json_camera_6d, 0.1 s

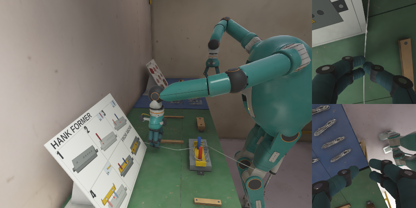R 389 -172 1365, 3 94 33, 88 13 -45, 16, tips 0 -17 145, 12 16 147, -12 16 147. L 4 181 868, 0 94 34, 43 -30 85, 0, tips 0 7 144, 12 -6 144, -12 -6 144. Base. Camera 494, -3 -94 -33
{"right": {"position": [0.389, -0.172, 1.365], "rotation": [0.471, -0.303, 0.828, 0.882, 0.131, -0.454], "gripper": 0.016, "thumb": [0.000, -0.017, 0.145], "index": [0.012, 0.016, 0.147], "middle": [-0.012, 0.016, 0.147]}, "left": {"position": [0.004, 0.181, 0.868], "rotation": [-0.903, -0.142, 0.407, 0.431, -0.304, 0.850], "gripper": 0.000, "thumb": [0.000, 0.007, 0.144], "index": [0.012, -0.006, 0.144], "middle": [-0.012, -0.006, 0.144]}, "base": [0.000, 0.000, 0.000]}

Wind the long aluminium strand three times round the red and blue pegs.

{"right": {"position": [0.389, -0.172, 1.365], "rotation": [0.471, -0.303, 0.829, 0.882, 0.131, -0.453], "gripper": 0.017, "thumb": [0.000, -0.017, 0.145], "index": [0.012, 0.016, 0.147], "middle": [-0.012, 0.016, 0.146]}, "left": {"position": [0.004, 0.174, 0.866], "rotation": [-0.902, -0.186, 0.390, 0.430, -0.305, 0.850], "gripper": 0.000, "thumb": [0.000, 0.004, 0.143], "index": [0.012, -0.003, 0.143], "middle": [-0.012, -0.002, 0.143]}, "base": [0.000, 0.000, 0.000]}
